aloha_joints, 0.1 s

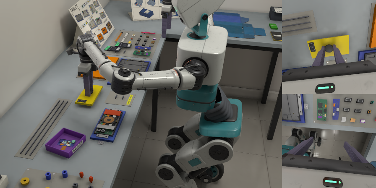R joints 158 79 -120 122 -59 115 -134, 285 -360 964, 0 0 -100, 0 -100 0, 128. L joints 98 39 -85 81 94 -101 46, 532 235 857, 1 0 -100, 6 -100 0, 32. Torso joints 196. Base. Camera -58 1503 1726, 21 -82 -54, -96 -26 2
[1.708, 0.677, -1.478, 1.412, 1.643, -1.761, 0.811, 0.25, 2.754, 1.378, -2.088, 2.124, -1.030, 2.004, -2.331, 1.00, 0.196, 0.000, 0.000, 0.000]

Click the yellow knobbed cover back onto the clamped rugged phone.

[1.742, 0.747, -1.445, 1.475, 1.671, -1.820, 0.812, 0.17, 2.753, 1.380, -2.088, 2.127, -1.031, 2.003, -2.330, 1.00, 0.197, 0.000, 0.000, 0.000]
